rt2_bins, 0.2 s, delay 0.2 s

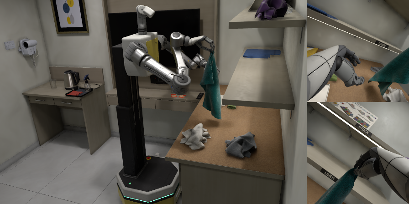R 541 -34 539, 66 11 -75, 74 13 66, 2, tips 19 51 133, 25 70 135, 8 70 137, -11 63 132. L 495 268 292, 17 -86 -49, -99 -14 -8, 45, tips 14 -20 134, 25 -81 135, 7 -82 135, -11 -82 132. Base. Camera 884 -1787 887, -37 85 -36, 92 38 -7

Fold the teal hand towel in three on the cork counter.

0 128 128 128 128 128 128 255 128 128 128 128 128 128 128 128 128 128 128 128 128 128 128 128 128 128 144 128 128 128 128 128 128 128 128 128 128 128 128 128 128 128
